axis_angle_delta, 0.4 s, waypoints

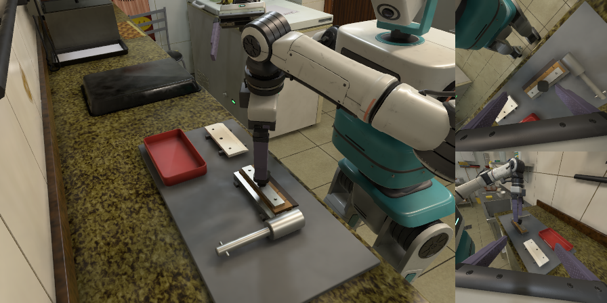R 365 -244 224, 41 78 -48, 86 -50 -7, 128. L 429 65 128, -10 -22 -97, 48 84 -24, 128. Base. Camera 683 609 543, -25 -78 -58, -94 33 -5

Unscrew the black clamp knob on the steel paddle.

right position: 0.0 0.0 0.0
left position: 1.6 2.1 -0.3; rotation: 0.72 -0.40 -0.56 16.7
base: 0.0 0.0 0.0
